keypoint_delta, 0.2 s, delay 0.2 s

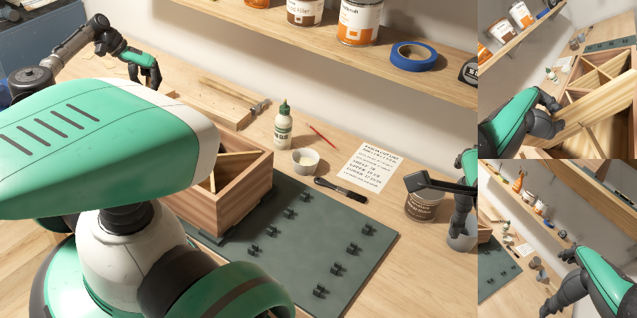R 336 548 534, 9 94 32, 31 -33 89, 96, tips 15 -12 123, 21 106 124, 4 106 125, -13 107 122, -28 104 102. L -262 796 1201, 8 99 -12, -99 7 -13, 4, tips 16 -36 124, 24 -55 126, 7 -55 125, -10 -43 56, -22 -42 51. Base. Camera 1062, 0 66 75, 100 0 0

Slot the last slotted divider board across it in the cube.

R500500500t500500500i500500500 L501530500503501501494501500t502485494i498509496m499508496r500500500l501501501 B500500500
